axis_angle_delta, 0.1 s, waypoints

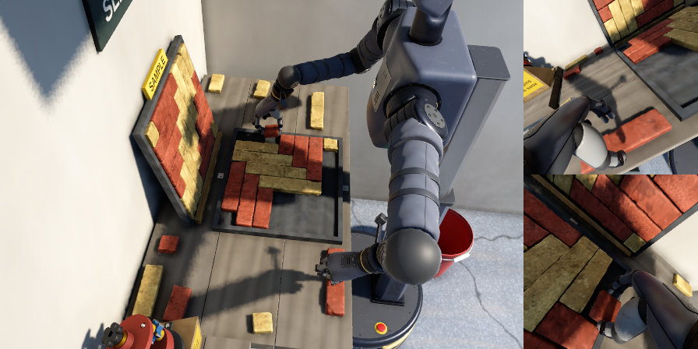R 411 -201 58, -27 0 -96, 96 0 -27, 44, tips 15 18 124, 24 76 125, 7 77 125, -10 43 56, -22 42 51. L 174 332 53, -2 -19 -98, -100 0 2, 57, tips 15 -11 124, 24 -82 125, 6 -83 126, -10 -40 66, -21 -39 60. Base. Camera 327 996 1176, 6 -66 -75, -99 -12 2

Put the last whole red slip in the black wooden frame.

right position: 0.0 0.2 -1.6; rotation: -0.45 0.69 -0.56 0.1; gripper: 2.9; thumb: 0.4 4.0 -1.4; index: -0.2 -2.2 -0.6; middle: -0.1 -2.1 -0.7; ring: 0.0 -0.1 0.0; little: 0.1 -0.1 0.0
left position: 0.0 0.0 -3.2; gripper: 5.7; thumb: 0.0 0.0 0.0; index: 0.0 0.0 0.0; middle: 0.0 0.0 0.0; ring: 0.0 0.0 0.0; little: 0.0 0.0 0.0
base: 0.0 0.0 0.1
